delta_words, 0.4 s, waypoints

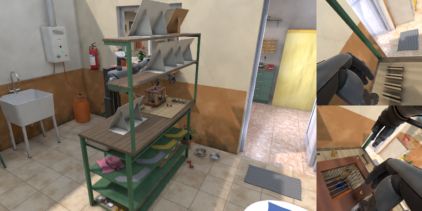R -40 693 2507, 1 100 1, 100 -1 2, 36, tips 17 21 123, 26 74 125, 6 73 125, -13 40 65. L 177 686 2563, 0 100 -1, -97 0 -24, 29, tips 17 -24 123, 26 -70 124, 6 -69 125, -13 -40 66. Base. Camera 1857, 0 36 93, 100 0 0

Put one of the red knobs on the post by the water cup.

R left 28 up 1 near 66 tipaway 0 close 13t500505500i500495499m500496499r500500502 L left 13 down 45 near 33 ccw 10 open 1t500500500i500500500m500500500r500500500 B500500500
